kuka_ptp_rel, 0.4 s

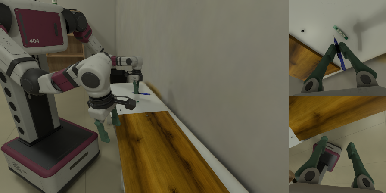R joints 46 -1 73 19 -111 16, 541 -117 187, 2 24 -97, 9 -97 -24, 57. L joints 0 40 103 48 -93 19, 360 411 87, 10 -13 -99, -17 97 -15, 9. Torso joints 484. Camera 798 -448 510, -36 83 -43, 90 43 7

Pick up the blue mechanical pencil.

R: PTP_REL {A1 10.01, A2 0.39, A3 -7.37, A4 10.87, A5 1.26, A6 4.21}
R: GRIP(24.5)
L: PTP_REL {A1 11.93, A2 -1.88, A3 -3.68, A4 5.80, A5 -2.61, A6 -28.49}
L: GRIP(0.3)
